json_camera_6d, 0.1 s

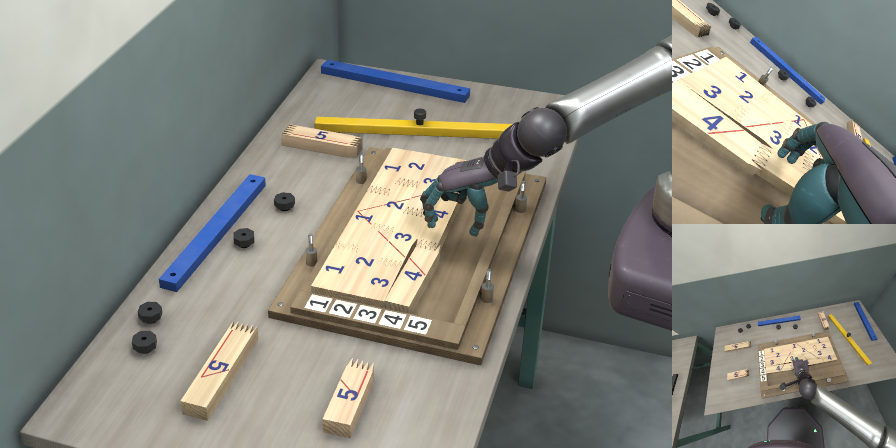R 201 -1 1822, -6 79 61, -94 -25 23, 57, tips 15 11 124, 24 83 125, 6 84 125, -10 40 66, -22 39 60. Base. Camera 1148, -2 -81 -59
{"arm": {"position": [0.201, -0.001, 1.822], "rotation": [-0.336, 0.556, -0.761, -0.940, -0.249, 0.233], "gripper": 0.057, "thumb": [0.015, 0.011, 0.124], "index": [0.024, 0.083, 0.125], "middle": [0.006, 0.084, 0.125], "ring": [-0.010, 0.040, 0.066], "little": [-0.022, 0.039, 0.060]}, "base": [0.000, 0.000, 0.000]}

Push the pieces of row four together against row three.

{"arm": {"position": [0.167, 0.024, 1.786], "rotation": [-0.335, 0.558, -0.759, -0.934, -0.300, 0.192], "gripper": 0.047, "thumb": [0.015, 0.016, 0.124], "index": [0.024, 0.079, 0.125], "middle": [0.006, 0.080, 0.125], "ring": [-0.010, 0.040, 0.066], "little": [-0.021, 0.039, 0.059]}, "base": [0.000, 0.000, 0.000]}
